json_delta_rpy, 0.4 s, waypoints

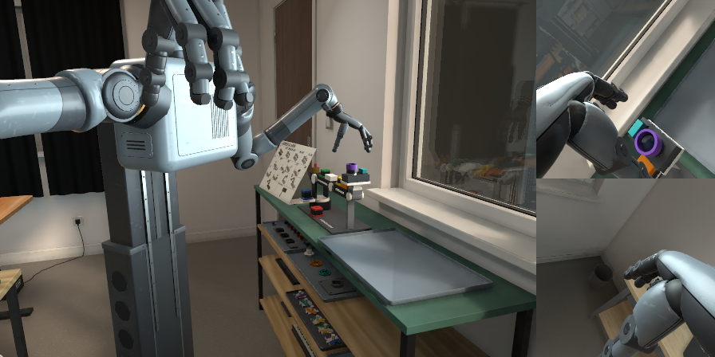R 456 -440 521, 0 0 -100, 98 -18 0, 96, tips 17 -13 122, 29 106 123, 6 107 125, -18 107 121. L 296 601 327, 0 1 -100, -91 -42 0, 96, tips 17 13 122, 29 -105 124, 6 -107 125, -18 -104 122. Base. Camera 696 -714 515, -48 85 -21, 87 49 -2

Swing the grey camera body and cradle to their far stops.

{"right": {"position": {"x": 0.0, "y": 0.1, "z": 0.0}, "thumb": {"thumb_x": -0.1, "thumb_y": 0.1, "thumb_z": 0.0}, "index": {"index_x": 0.0, "index_y": -0.1, "index_z": 0.0}}, "left": {"thumb": {"thumb_x": 0.2, "thumb_y": -0.4, "thumb_z": 0.3}, "index": {"index_x": 0.3, "index_y": -1.2, "index_z": -0.5}, "middle": {"middle_x": 0.0, "middle_y": -0.3, "middle_z": 0.0}, "ring": {"ring_x": -0.2, "ring_y": -2.6, "ring_z": -0.6}}, "base": {"forward": 0.6, "left": 0.0, "turn_left": 0.8}}
